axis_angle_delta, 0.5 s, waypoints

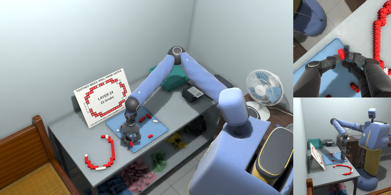R 656 54 835, -1 0 -100, 82 57 -1, 8, tips 0 -16 177, 15 19 179, -15 9 177. Base. Camera -61 921 2320, 41 -59 -69, -80 -60 3

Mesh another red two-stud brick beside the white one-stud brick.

position: 13.3 14.6 0.0; rotation: 0.09 -0.03 -1.00 8.4; gripper: 0.0; thumb: 0.0 0.3 -0.1; index: 0.0 -0.4 -0.1; middle: 0.0 0.0 0.0
base: 0.0 0.0 0.0
